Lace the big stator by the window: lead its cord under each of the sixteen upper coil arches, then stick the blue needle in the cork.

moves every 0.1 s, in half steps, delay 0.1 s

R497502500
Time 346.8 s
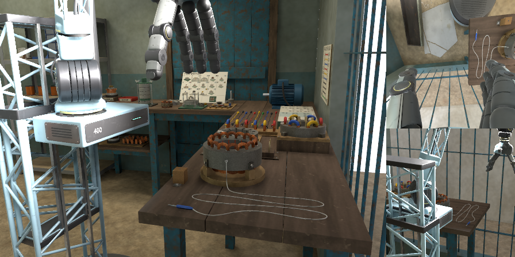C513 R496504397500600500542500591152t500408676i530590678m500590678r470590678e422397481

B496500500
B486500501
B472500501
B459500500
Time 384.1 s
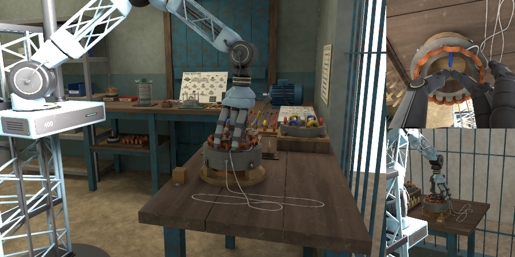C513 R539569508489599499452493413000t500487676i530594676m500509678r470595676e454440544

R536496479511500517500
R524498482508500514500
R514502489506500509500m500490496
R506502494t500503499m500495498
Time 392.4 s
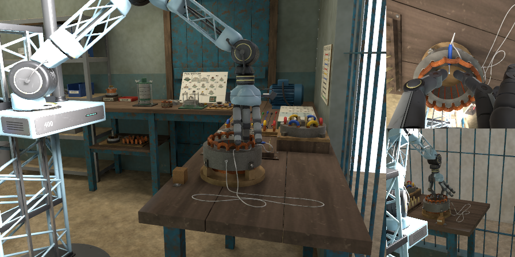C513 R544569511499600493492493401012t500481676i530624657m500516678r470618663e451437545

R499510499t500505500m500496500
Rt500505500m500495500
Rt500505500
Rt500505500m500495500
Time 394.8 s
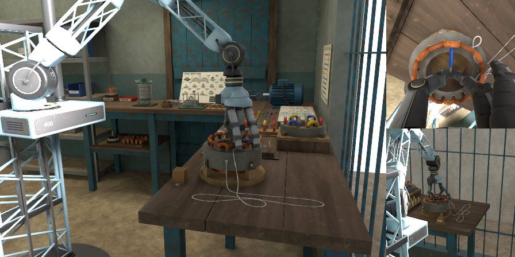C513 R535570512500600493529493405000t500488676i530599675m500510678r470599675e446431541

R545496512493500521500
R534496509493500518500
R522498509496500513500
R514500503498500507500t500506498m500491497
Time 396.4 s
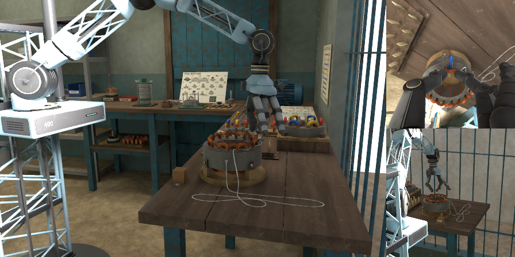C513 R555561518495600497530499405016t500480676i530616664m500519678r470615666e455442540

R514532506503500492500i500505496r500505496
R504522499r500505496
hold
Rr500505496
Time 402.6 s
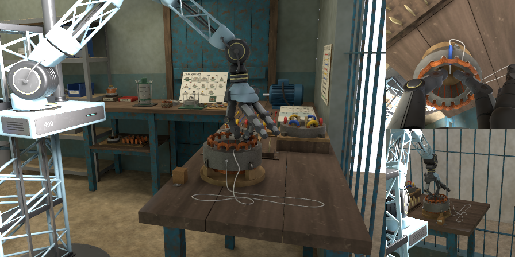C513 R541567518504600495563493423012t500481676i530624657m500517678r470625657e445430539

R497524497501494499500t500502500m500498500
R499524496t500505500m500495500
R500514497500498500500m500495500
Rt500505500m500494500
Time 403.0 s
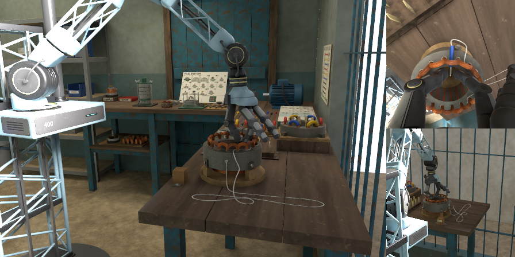C513 R541571518505600495566493425009t500483676i530624657m500515678r470625657e446431538

Rt500505500m500494500
Rt500505500m500494500
R497502497t500501499m500497498
R489500491t500503498i500497503m500493496r500497503
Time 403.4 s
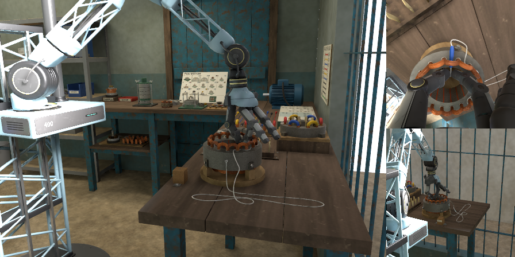C513 R541571518505600495566493425000t500487676i530624657m500511679r470625657e446431538

R482498484500502500500t500506497i500493506m500489494r500493506
R476496478t500507497m500488495r500493506
R471498476500502500500t500508497i500492506r500492506
R471500476500498500500i500492506r500492506
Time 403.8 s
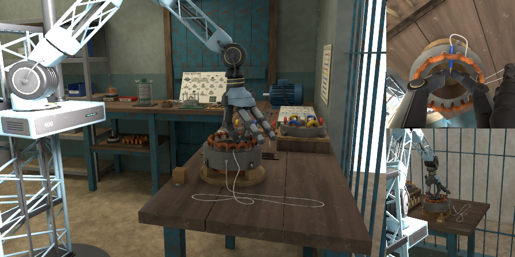C513 R538570516505600495565493425000t500487676i530619662m500509678r470619662e445429537

R476500478500490500500i500492506r500492506
R486500486500476500500i500492505r500492505
R492502491501468501500i500492505r500492505
R496504496501464501500i500492505r500492505
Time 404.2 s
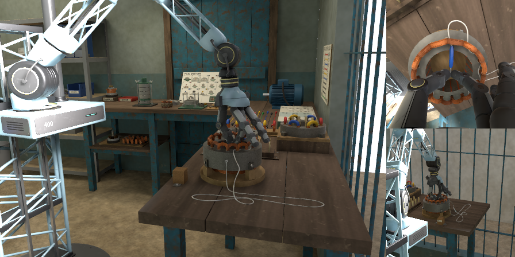C513 R533570512506600495574493433000t500488676i530609669m500510678r470609669e441426532

R499502499500464500500i500492505r500492505
R499502499500472500500i500493504r500493504
R500502497500480500500
R500502497
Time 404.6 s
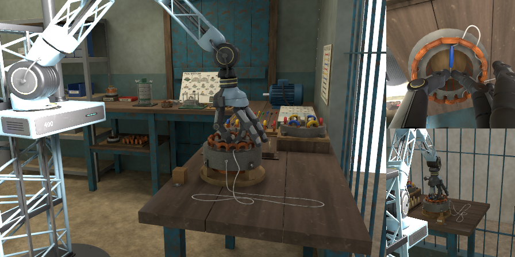C513 R532570512506600497586493450000t500488676i530601674m500510678r470601674e441426529

hold
Ri500498501r500498501
hold
R501502499
R505500511497500503500
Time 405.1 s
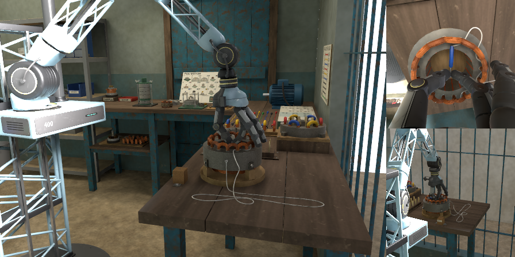C513 R533570511506600497588493454000t500488676i530598675m500510678r470598675e441426528

R514500526493500504500
R519498537487500507500
R521496541481500510500
R519494540480502511500
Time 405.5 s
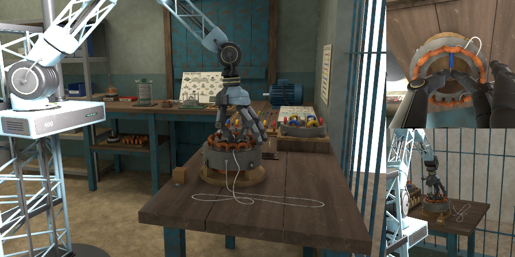C513 R536569517502600490589493454000t500488676i530598676m500510678r470598676e444429538

R518494536481500510500
R512498521487500507500
R507500510491500503500t500505498i500499500m500492497
R501502504t500502499m500497499
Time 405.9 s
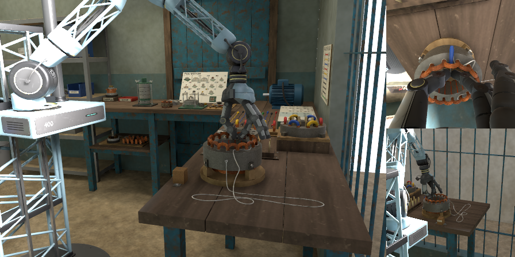C513 R539568523496598480589494454000t500488676i530598676m500510678r470598676e446432546

Rt500499500i500501500m500501500
R500502500i500501500
R500498497t500499500
R499486496504500499500t500499500m500501500
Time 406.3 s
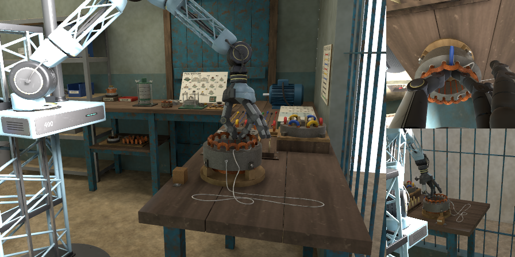C513 R539568524496597478589493454001t500487676i530598675m500511679r470598676e447433548

R497472494510498496500
R503464506514500495500t500495500i500507496m500505500r500508496
R512466524517500497500t500492500i500515491m500508500r500516491
R525486543520500500500i500520487r500520487
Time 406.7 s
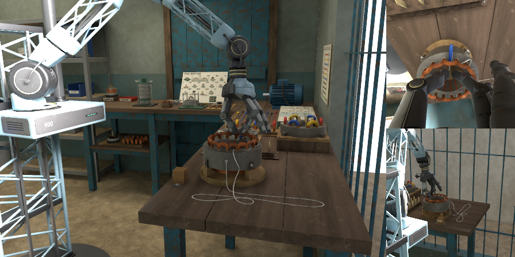C513 R540562525499599485589494454006t500484676i530600674m500514678r470601674e443429543

R529504547521502502500i500518487r500516489
R522524537520502500500i500513490r500509492
R514536526514500497500i500508493r500509493
R505532511r500506494
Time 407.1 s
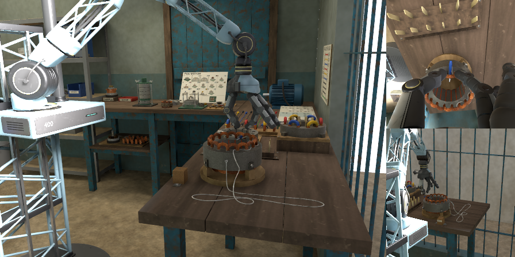C513 R545562534498600497588500453017t500478676i530620661m500519678r470618663e446431540

R501520501503500497500i500502498r500505496
R500510497
Ri500501499
hold
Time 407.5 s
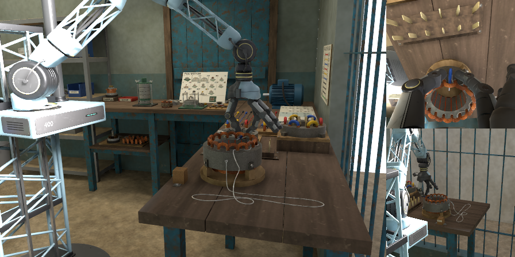C513 R546567536500600500589500454018t500478676i530624657m500520678r470625657e448433539

hold
R496514496500504500500
R496524496500506500500t500502500m500497500
R497524497t500505500m500494500
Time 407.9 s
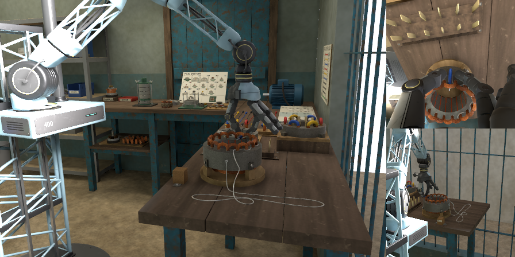C513 R545569536500600500588500452018t500478676i530624657m500520678r470625657e448433539

R499514496
R499506496t500505500m500494500
Rt500505500m500494500
Rt500505500m500494500
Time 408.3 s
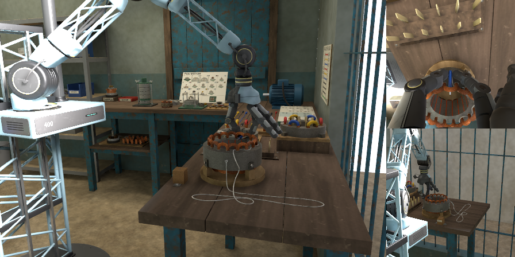C513 R545571536500600500587500451007t500483676i530624657m500514679r470625657e449435539

R500502500t500502499m500495498
R504498510t500508497i500496503m500488495r500497503
R511496520500498500500t500512495i500493506m500482492r500493506
R515496533i500492506m500482492r500491508
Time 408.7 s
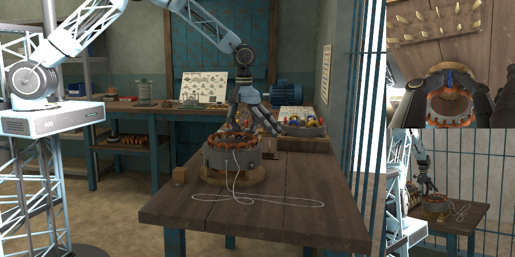C513 R546571537500600500587500451004t500484676i530622658m500512679r470624658e449435539

R519500543500496500500i500492506r500492507
R518500555500490500500i500492506r500492506
R512500564500486500500i500492505r500492506
R496500571500478500500i500492505r500494504
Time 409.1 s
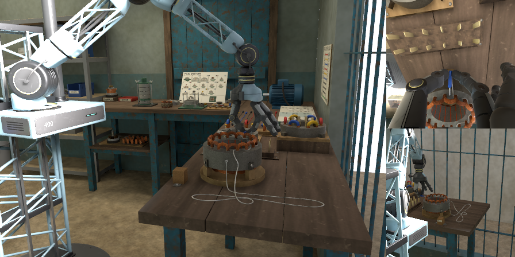C513 R550570547500600500590500456003t500485676i530613666m500511679r470613667e451437543

R476502570500470500500i500492505r500494504
R461500549501468499500i500493504r500497502
R450500523501468499500i500493504r500497502
R449502485500472500500i500493504e484484507
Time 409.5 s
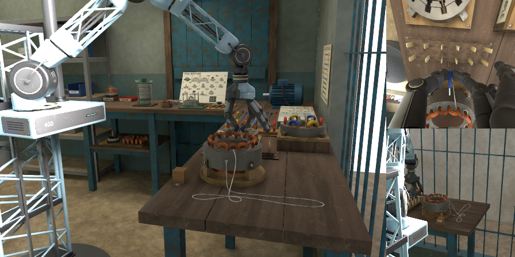C513 R543570560500600500598500479003t500485676i530603672m500511679r470607671e447433548

R457502458501478501500
R471502450501486501500i500494503
R484500454
R492502474500498500500
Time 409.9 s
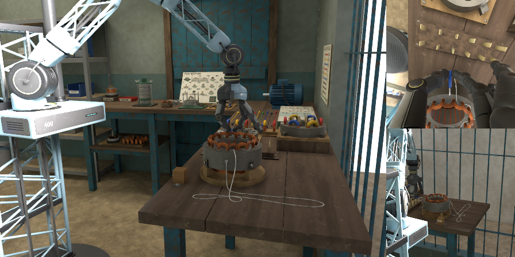C513 R537570553500600500600500490003t500485676i530597675m500511679r470606672e444429544

hold
hold
hold
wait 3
R497500480511502500500
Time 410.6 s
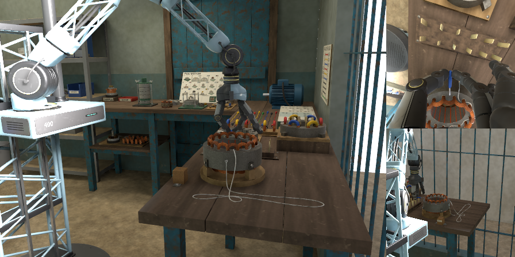C513 R536570551500600500600500491003t500485676i530596675m500511679r470606672e443429542

R496498462523504500500
R497496445527504499500
R494494442528502498500
R495494446528500498500
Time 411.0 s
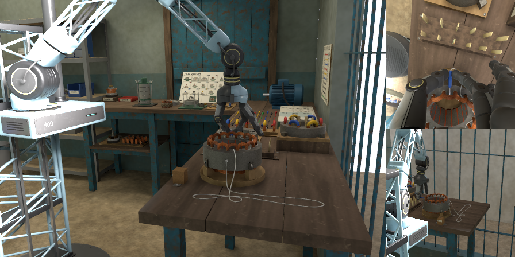C513 R536569544501599514599501489003t500485676i530596675m500511679r470606672e443428531

R497496450527500496500
R498498466520500497500
R497500480513500499500t500508497m500487495
R499502490t500503499m500495498
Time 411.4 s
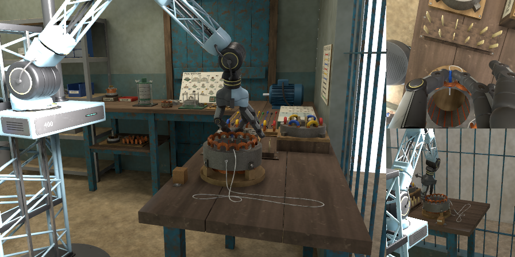C513 R535568536503595530599500489003t500485676i530596675m500511679r470606672e442429515

R499502493t500499500m500501500
hold
R499498499t500499500
R499484501493498501500t500499500m500500499
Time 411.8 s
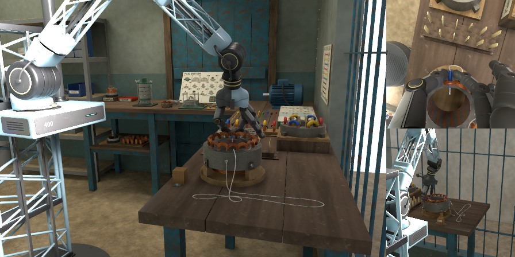C513 R535568535503595531599500489007t500483676i530596675m500513679r470606672e442429512

R497470503484496501500t500497499m500503499
R497462494477496500500t500495499i500510495m500507499r500506496
R496466473473500498500t500499500i500516491m500502500r500510493
R495482452472502494500t500499500i500517490m500501500r500510493
